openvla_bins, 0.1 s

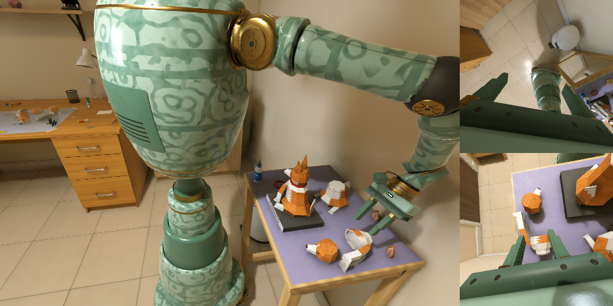R 393 203 621, -48 80 36, -27 -53 81, 46. L -79 -401 1098, -3 85 53, 81 33 -48, 110. Base. Camera 606, 3 -85 -53

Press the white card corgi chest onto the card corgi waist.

124 131 123 128 128 128 106 128 128 128 128 128 128 255 128 128 128
